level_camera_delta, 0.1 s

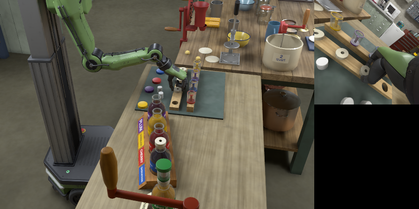R 94 900 1355, 0 100 0, 100 0 -9, 19, tips 15 23 124, 16 69 125, 7 44 72, -10 40 64. Base. Camera 941, 0 59 81, 100 1 0

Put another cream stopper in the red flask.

R500491499500500500484t501513497i501488497m500500497r500500497 B500500500
